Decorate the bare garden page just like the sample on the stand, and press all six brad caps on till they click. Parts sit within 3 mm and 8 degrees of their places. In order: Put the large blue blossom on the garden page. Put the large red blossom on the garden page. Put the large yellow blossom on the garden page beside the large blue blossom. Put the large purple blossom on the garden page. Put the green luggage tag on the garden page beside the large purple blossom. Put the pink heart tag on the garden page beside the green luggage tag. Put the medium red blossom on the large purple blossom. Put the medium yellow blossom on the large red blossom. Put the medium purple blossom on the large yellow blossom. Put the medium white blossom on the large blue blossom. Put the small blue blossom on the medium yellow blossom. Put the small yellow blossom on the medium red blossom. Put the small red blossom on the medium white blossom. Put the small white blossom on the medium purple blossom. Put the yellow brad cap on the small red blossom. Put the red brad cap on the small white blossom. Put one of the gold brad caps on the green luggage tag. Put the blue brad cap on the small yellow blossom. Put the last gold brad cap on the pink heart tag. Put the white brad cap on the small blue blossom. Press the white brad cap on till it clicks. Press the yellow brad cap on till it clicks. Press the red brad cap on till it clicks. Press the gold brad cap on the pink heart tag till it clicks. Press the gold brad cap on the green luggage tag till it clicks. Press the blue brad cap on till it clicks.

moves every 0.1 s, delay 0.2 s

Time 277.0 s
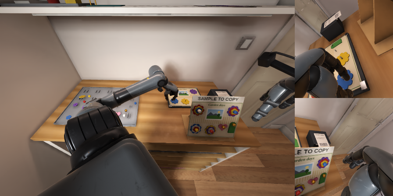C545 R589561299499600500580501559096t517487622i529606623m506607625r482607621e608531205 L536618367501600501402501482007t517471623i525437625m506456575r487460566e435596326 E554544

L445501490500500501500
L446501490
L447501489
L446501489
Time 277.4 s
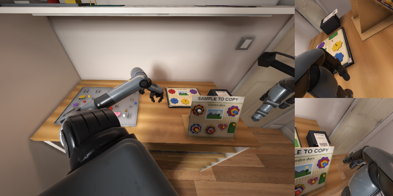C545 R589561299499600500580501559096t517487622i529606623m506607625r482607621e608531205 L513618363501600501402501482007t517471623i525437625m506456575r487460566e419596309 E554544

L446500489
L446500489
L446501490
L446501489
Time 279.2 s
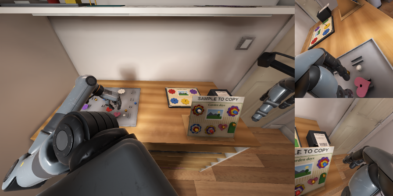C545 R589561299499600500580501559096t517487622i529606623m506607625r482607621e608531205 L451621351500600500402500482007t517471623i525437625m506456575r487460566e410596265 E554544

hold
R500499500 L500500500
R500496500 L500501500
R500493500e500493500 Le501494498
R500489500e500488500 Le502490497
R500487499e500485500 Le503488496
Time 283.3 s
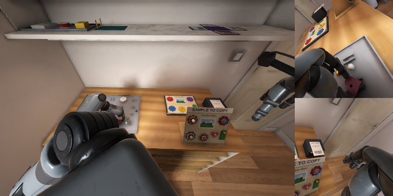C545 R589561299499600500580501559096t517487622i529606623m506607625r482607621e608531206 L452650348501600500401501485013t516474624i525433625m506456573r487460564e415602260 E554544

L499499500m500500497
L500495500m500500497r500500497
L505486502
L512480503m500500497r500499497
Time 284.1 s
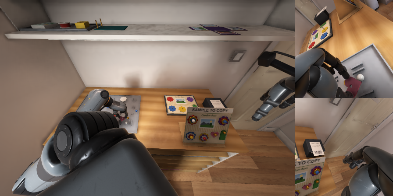C545 R589561299499600500580501559096t517487622i529606623m506607625r482607621e608531206 L460642350500600500401500485013t515474623i525433625m506456566r487459558e415602263 E554544

L552500514m500499498r500499499
L553500513e517515531
L554500513
L554500513
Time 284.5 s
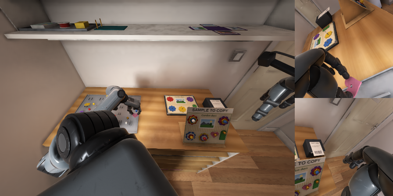C545 R589561299499600500580501559096t517487622i529606623m506607625r482607621e608531205 L483641356500600500401500485013t515474623i525433625m506455564r487458557e418607275 E554544

L553500513
L553500513
L553499513500499499500
L553499513e534509531
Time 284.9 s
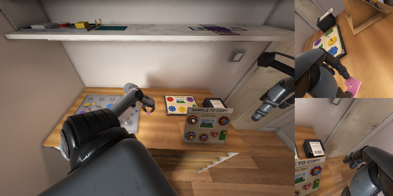C545 R589561299499600500580501559096t517487622i529606623m506607625r482607621e608531205 L506641362500600500401500485013t515474623i525433625m506455563r486457556e427612290 E554544

L553500513e537508529
L554500512
L553500512
L553500512
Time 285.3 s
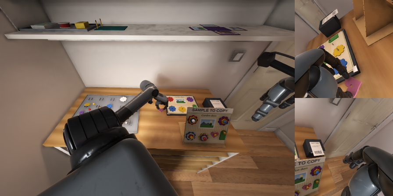C545 R589561299499600500580501559096t517487622i529606623m506607625r482607621e608531205 L529641368500600500401500484013t515474623i525433625m506455563r486457556e442616305 E554544

L554500513
L553501512
L554501512
L553501512
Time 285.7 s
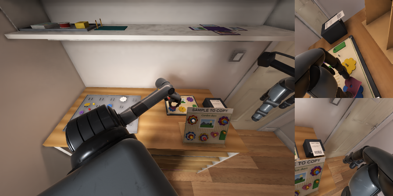C545 R589561299499600500580501559096t517487622i529606623m506607625r482607621e608531205 L553640374500600500401500483013t515474623i525433625m506455563r486457556e459616317 E554544

L551502511
L548504510
L537508507500500500500
L524510504
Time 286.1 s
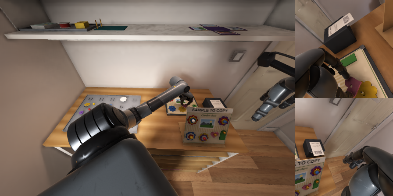C545 R589561299499600500580501559096t517487622i529606623m506607625r482607621e608531205 L575641379500600500401500483013t515474623i525433625m506455563r486457556e479611324 E554544

L512507502
L503503500
hold
hold
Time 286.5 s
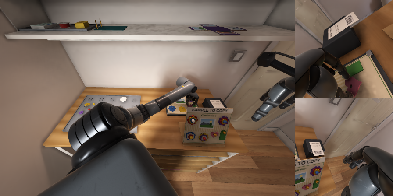C545 R589561299499600500580501559096t517487622i529606623m506607625r482607621e608531205 L584644382499600500401499483013t515474623i525433625m506455563r486457556e490607326 E554544

L500503501502496498500
L500505501503494497500
L499505500502496497500
L499504500501498499500
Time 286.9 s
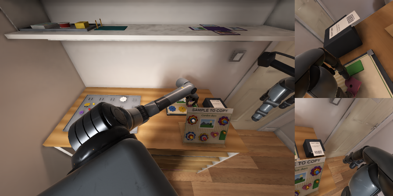C545 R589561299499600500580501559096t517487622i529606623m506607625r482607621e608531205 L584645382501600502402502479013t515474623i525433625m506455563r486457556e489608326 E554544

L500504500
L501504500
hold
hold
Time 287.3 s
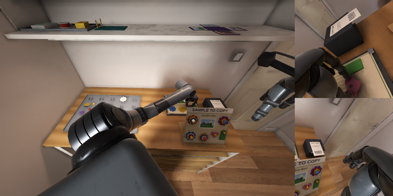C545 R589561299499600500580501559096t517487622i529606623m506607625r482607621e608531205 L584647382503600503403504477013t515474623i525433625m506455563r486457556e488610324 E554544

hold
L499502500
L499505500
hold
L500502500
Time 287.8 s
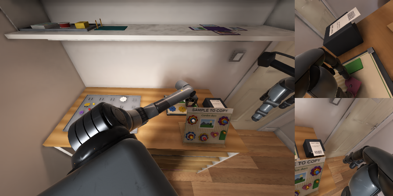C545 R589561299499600500580501559096t517487622i529606623m506607625r482607621e608531205 L584647382503600504403504477013t515474623i525433625m506455563r486457556e488610324 E554544

hold
hold
hold
Lt502493499i499507498m500501503r500501502
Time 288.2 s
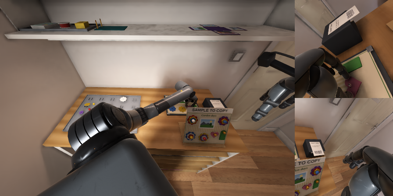C545 R589561299499600500580501559096t517487622i529606623m506607625r482607621e608531205 L584649382503600503403504477013t515474623i525433625m506455563r486457556e488610324 E554544

Lt502499500i500501499m500502507r500501505
Lt502503500i500497500m500499508r500502509
Lt502504500i500496500m500500509r500501508
hold
Lt501503500r500500502
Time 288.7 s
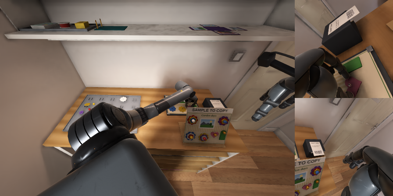C545 R589561299499600500580501559096t517487622i529606623m506607625r482607621e608531205 L584649382503600503403504477014t516475623i525432625m506456570r487459563e488610324 E554544

L500497500
L498494500t501502501
L492489499500499500500t500500501
L483487498500498500500
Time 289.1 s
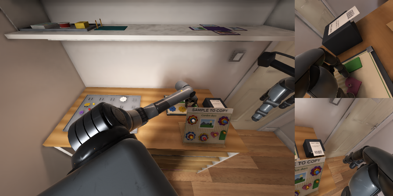C545 R589561299499600500580501559096t517487622i529606623m506607625r482607621e608531205 L584648382503600503403504477019t517478623i526429625m506456575r487460567e488610324 E554544

L469489496500495500500t499499500e476511491
L458493494499493500500
L452497493499491500500
L449499493500491501500
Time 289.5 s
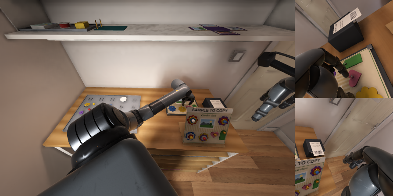C545 R589561299499600500580501559096t517487622i529606623m506607625r482607621e608531205 L574643380503600504404504472019t517478624i526429625m506456575r487460567e481613322 E554544

L449500493499491501500
L449501493499491501500
L449501493499491501500
L448500493499490501500
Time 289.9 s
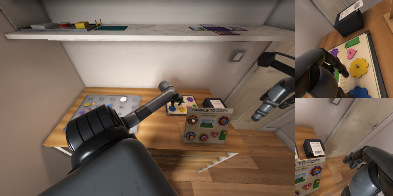C545 R589561299499600500580501559096t517487622i529606623m506607625r482607621e608531205 L553643377503600503409504459018t517478624i526429625m506456575r487460567e464618314 E554544

L448500493499490501500
L448501492499491500500
L449500492500491500500e472499468
L449500492500491501500
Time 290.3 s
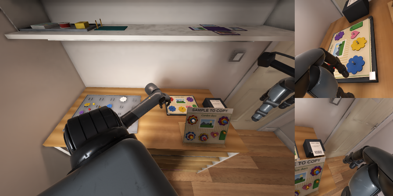C545 R589561299499600500580501559096t517487622i529606623m506607625r482607621e608531205 L530643374502600503416503446018t517478624i526429625m506456575r487460567e448620303 E554544

L449500492499491501500
L450500493499491501500
L449501492499490501500
L449501492499491501500
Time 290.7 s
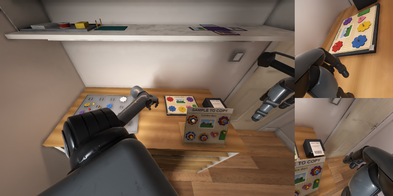C545 R589561299499600500580501559096t517487622i529606623m506607625r482607621e608531205 L508643370502600503424503435018t517478624i526429625m506456575r487460567e435618288 E554544

L449500492499491501500
L449500492500491501500
L450500492500491500500
L450500491499491500500e492489470
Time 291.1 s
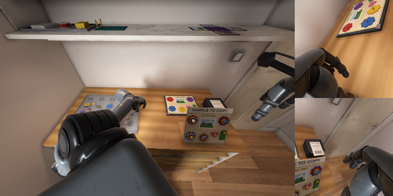C545 R589561299499600500580501559096t517487622i529606623m506607625r482607621e608531205 L486643367501600502434502425018t517478624i526429625m506456575r487460567e426614274 E554544

L449500491499491501500
L449500492499490501500
L449500492500490501500
L449500492500491500500
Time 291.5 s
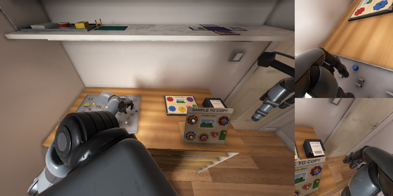C545 R589561299499600500580501559096t517487622i529606623m506607625r482607621e608531205 L464643363501600501444501417018t517478624i526429625m506456575r487460567e422608260 E554544

L452500492499492500500
L455501492499492500500
L462504493500493501500
L472506495500495501500
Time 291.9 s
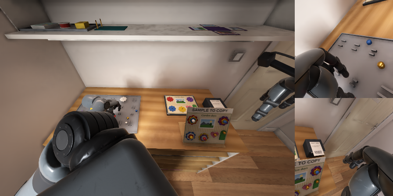C545 R589561299499600500580501559096t517487622i529606623m506607625r482607621e608531206 L442643360501600500456501410018t517478624i526429625m506456575r487460567e420602251 E554544

L485505497
L495501499500499500500
L500500500
hold
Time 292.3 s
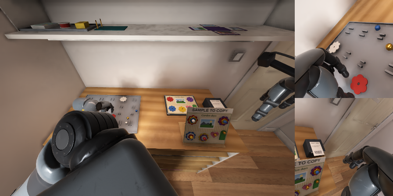C545 R589561299499600500580501559096t517487622i529606623m506607625r482607621e608531205 L432645358500600500462500408018t517478624i526429625m506456575r487460567e419600247 E554544

hold
hold
L504506501
L508512502
L508514502
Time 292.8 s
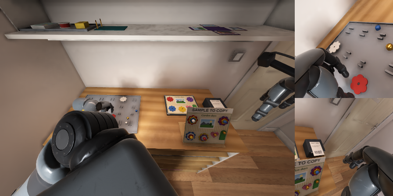C545 R589561299499600500580501559096t517487622i529606623m506607625r482607621e608531205 L432645358500600500462500408018t517478624i526429625m506456575r487460567e419600247 E554544

L505513501
L503510500
L501507500
hold
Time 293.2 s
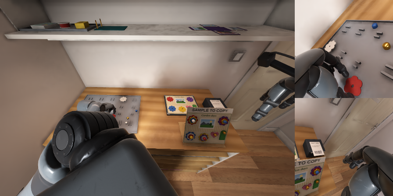C545 R589561299499600500580501559096t517487622i529606623m506607625r482607621e608531205 L435650359500600500462500408018t517478624i526429625m506456575r487460567e421602247 E554544

hold
Li500501500
Lt500499499
Lt500496499i500503500
Lt500494500i499505500
Lt500496500
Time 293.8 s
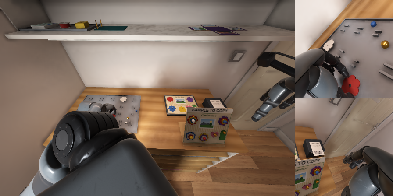C545 R589561299499600500580501559096t517487622i529606623m506607625r482607621e608531205 L435652359500600500462501408018t517478624i526430625m506456575r487460567e422603248 E554544

Lt500496500i499506500
Lt500496500i499506500
Lt500496500i499506500
Lt501500500i500503499
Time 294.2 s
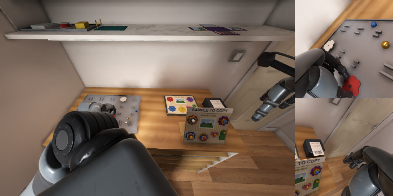C545 R589561299499600500580501559096t517487622i529606623m506607625r482607621e608531206 L435652359500600501462501408011t517473623i525434625m506456575r487460567e422603248 E554544

L499503499t501496499i500506498m500500499r500500499
Lt501492498i499510497m500500497r500500497
hold
L499502499m500500497r500500497
L499500499m500500497r500500497
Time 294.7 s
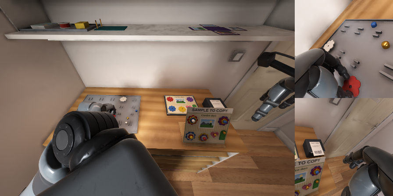C545 R589561299499600500580501559096t517487622i529606623m506607625r482607621e608531206 L435652359500600501462501408011t517473624i525435625m506456574r487460565e422603248 E554544

L500495499m500500497r500500497
L502487501
L506479502500501500500m500500497r500500497
L519476506500502500500
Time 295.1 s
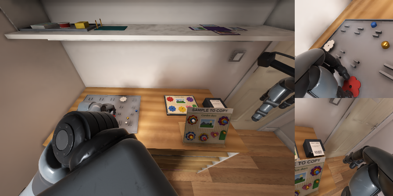C545 R589561299499600500580501559096t517487622i529606623m506607625r482607621e608531205 L435651359500600501462501408011t516473624i525436625m506456570r487460561e421602247 E554544

L532477510500503500500
L543485513499504500500m500500497r500499498e502513523
L549494515499504500500
L551498516500504500500
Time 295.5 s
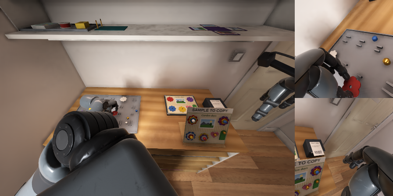C545 R589561299499600500580501559096t517487622i529606623m506607625r482607621e609531206 L443641362500600501460501409011t516474624i525436625m506456567r487460559e420602251 E554544

L551499515500504500500m500499498r500499499
L552500514500505500500
L551500514500505500500
L551500515500504499500
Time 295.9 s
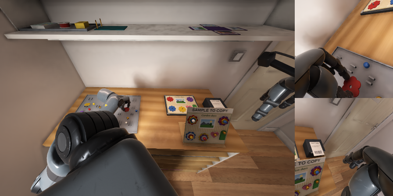C545 R589561299499600500580501559096t517487622i529606623m506607625r482607621e608531205 L465639368500600500454500411011t516474624i525436625m506456564r487458557e423610264 E554544

L550500515500504499500
L550500514500504500500
L551500514501504500500
L552500514501504499500
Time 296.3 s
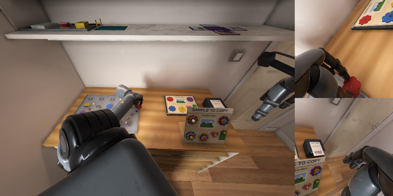C545 R589561299499600500580501559096t517487622i529606623m506607625r482607621e608531205 L487639374500600500448500414012t516474624i525436625m506455563r486458556e429616280 E554544

L551500514500504499500
L551500514500504500500
L551500514500505500500
L551500514500505499500
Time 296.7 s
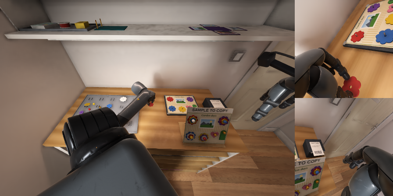C545 R589561299499600500580501559096t517487622i529606623m506607625r482607621e608531205 L510639380500600500443500417012t516474624i525436625m506455563r486458556e441619295 E554544

L551500514501504499500
L551500513501504500500
L551500513500504500500
L551500513500504499500
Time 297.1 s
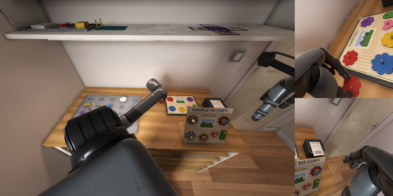C545 R589561299499600500580501559096t517487622i529606623m506607625r482607621e608531205 L532639387500600500438500421012t516474624i525436625m506455563r486458556e455619308 E554544

L551500513500504499500
L551500513500504499500
L552500513501505499500
L552500513501505499500
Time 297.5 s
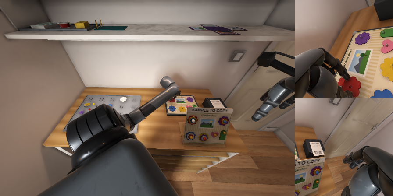C545 R589561299499600500580501559096t517487622i529606623m506607625r482607621e608531205 L554639393499600499434499425012t516474624i525436625m506455563r486458556e472616319 E554544

L552501512501504499500
L550502511500504499500
L545504511500504499500
L535508508501503499500
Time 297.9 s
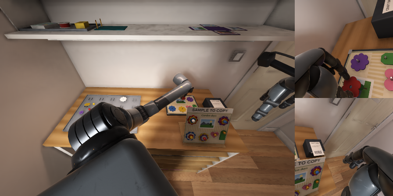C545 R589561299499600500580501559096t517487622i529606623m506607625r482607621e608531205 L576639399499600500429499429012t516474624i525436625m506455563r486458556e491607326 E554544

L523511504501502499500
L511507502
L503503500
hold
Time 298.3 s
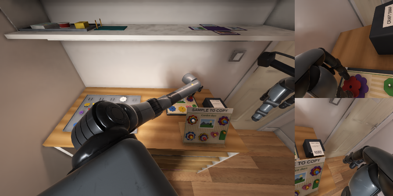C545 R589561299499600500580501559096t517487622i529606623m506607625r482607621e608531205 L591642404499600500426499432012t516474624i525436625m506455563r486458556e506597328 E554544

hold
L500501500499499498500
L500503501499498496500
L499503501499498497500
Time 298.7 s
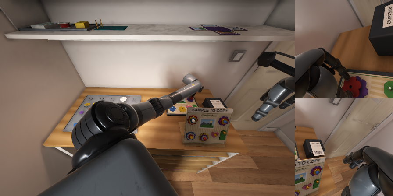C545 R589561299499600500580501559096t517487622i529606623m506607625r482607621e608531205 L592643404500600500426500433012t516474624i525436625m506455563r486458556e507596328 E554544

L499503500
L500504500
L500504500
L500502500
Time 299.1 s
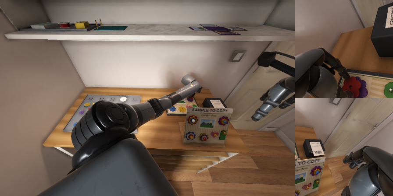C545 R589561299499600500580501559096t517487622i529606623m506607625r482607621e608531205 L592644404504600499428502431012t516474624i525436625m506455563r486458556e507597328 E554544

hold
hold
hold
L500502500
L500504500
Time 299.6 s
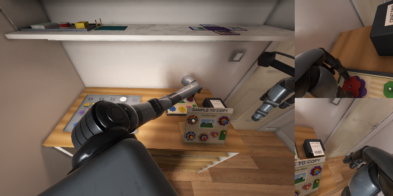C545 R589561299499600500580501559096t517487622i529606623m506607625r482607621e608531205 L592645404504600499428502431012t516474624i525436625m506455563r486458556e507597328 E554544

L500505500
L500505500
L500503500
hold
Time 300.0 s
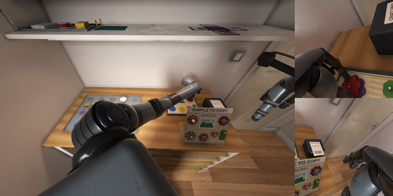C545 R589561299499600500580501559096t517487622i529606623m506607625r482607621e608531205 L592646404504600499428502431012t516474624i525436625m506455563r486458556e507597327 E554544

hold
Lt501493498i499508497m500500501r500500501
Lt501497499i500502499m500501505r500501504
Lt501501500i500496500m500499507r500501505
Lt501503500i501494500m500501509r500501505
Lm500501507r500500506
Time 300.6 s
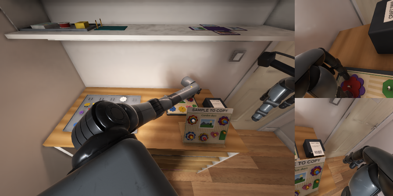C545 R589561299499600500580501559096t517487622i529606623m506607625r482607621e608531205 L592647404504600499428502431012t516474624i525436625m506455565r487458558e507597327 E554544

Lt500504500r500501505
Lm500500502
hold
L500498499
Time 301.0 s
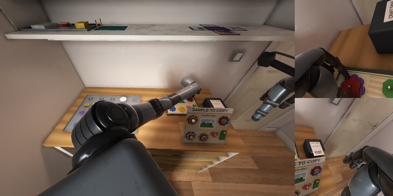C545 R589561299499600500580501559096t517487622i529606623m506607625r482607621e608531205 L592647404504600499428502431017t517477624i526430625m506457574r487459565e507597327 E554544

L500496499
L495491500t500499500
L488486500500498500500
L475485499499496501500
